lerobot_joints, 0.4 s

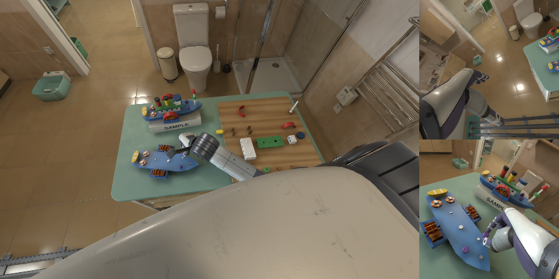R joints 0 13 -34 117 -3 -72 44, 434 -40 79, 1 25 -97, 100 -1 0, 4, tips 15 33 124, 16 58 126, 6 45 64, -10 43 56, -22 41 51. L joints -49 78 99 113 94 -103 11, 338 506 531, 0 0 -100, -100 0 0, 96, tips 15 12 123, 21 -106 124, 4 -106 125, -13 -107 122, -28 -104 102. Torso joints 873. Base. Head -23 60. Camera 112 -25 708, 46 -20 -87, -39 -92 0
{"right_j1.pos": -0.5, "right_j2.pos": 13.5, "right_j3.pos": -34.3, "right_j4.pos": 117.1, "right_j5.pos": -2.5, "right_j6.pos": -71.6, "right_j7.pos": 44.4, "right_grip.pos": 4, "right_thumb_x.pos": 15.5, "right_thumb_y.pos": 32.7, "right_thumb_z.pos": 124.5, "right_index_x.pos": 15.8, "right_index_y.pos": 58.3, "right_index_z.pos": 125.5, "right_middle_x.pos": 6.5, "right_middle_y.pos": 44.9, "right_middle_z.pos": 64.1, "right_ring_x.pos": -9.8, "right_ring_y.pos": 42.8, "right_ring_z.pos": 56.5, "right_little_x.pos": -21.5, "right_little_y.pos": 41.5, "right_little_z.pos": 51.3, "left_j1.pos": -48.5, "left_j2.pos": 78.1, "left_j3.pos": 99.2, "left_j4.pos": 112.7, "left_j5.pos": 94.4, "left_j6.pos": -102.9, "left_j7.pos": 11.2, "left_grip.pos": 100, "left_thumb_x.pos": 15.0, "left_thumb_y.pos": 12.0, "left_thumb_z.pos": 123.1, "left_index_x.pos": 21.1, "left_index_y.pos": -105.7, "left_index_z.pos": 124.2, "left_middle_x.pos": 3.9, "left_middle_y.pos": -106.2, "left_middle_z.pos": 125.3, "left_ring_x.pos": -12.6, "left_ring_y.pos": -106.9, "left_ring_z.pos": 121.5, "left_little_x.pos": -28.2, "left_little_y.pos": -104.4, "left_little_z.pos": 102.2, "t1.pos": 873.1, "forward.pos": 0.0, "left.pos": 0.0, "turn_left.pos": 0.0, "pan.pos": -23.0, "tilt.pos": 60.1}

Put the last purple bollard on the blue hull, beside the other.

{"right_j1.pos": -1.4, "right_j2.pos": 13.1, "right_j3.pos": -35.3, "right_j4.pos": 115.4, "right_j5.pos": -3.0, "right_j6.pos": -69.0, "right_j7.pos": 44.4, "right_grip.pos": 0, "right_thumb_x.pos": 16.3, "right_thumb_y.pos": 39.0, "right_thumb_z.pos": 123.1, "right_index_x.pos": 16.7, "right_index_y.pos": 52.4, "right_index_z.pos": 123.7, "right_middle_x.pos": 6.4, "right_middle_y.pos": 44.1, "right_middle_z.pos": 65.2, "right_ring_x.pos": -9.9, "right_ring_y.pos": 41.7, "right_ring_z.pos": 58.1, "right_little_x.pos": -21.0, "right_little_y.pos": 40.7, "right_little_z.pos": 53.0, "left_j1.pos": -48.5, "left_j2.pos": 78.1, "left_j3.pos": 99.2, "left_j4.pos": 112.7, "left_j5.pos": 94.5, "left_j6.pos": -102.9, "left_j7.pos": 11.2, "left_grip.pos": 100, "left_thumb_x.pos": 15.0, "left_thumb_y.pos": 12.0, "left_thumb_z.pos": 123.1, "left_index_x.pos": 21.1, "left_index_y.pos": -105.7, "left_index_z.pos": 124.2, "left_middle_x.pos": 3.9, "left_middle_y.pos": -106.2, "left_middle_z.pos": 125.3, "left_ring_x.pos": -12.6, "left_ring_y.pos": -106.9, "left_ring_z.pos": 121.5, "left_little_x.pos": -28.2, "left_little_y.pos": -104.4, "left_little_z.pos": 102.2, "t1.pos": 873.1, "forward.pos": 0.0, "left.pos": 0.1, "turn_left.pos": 0.0, "pan.pos": -22.9, "tilt.pos": 60.0}
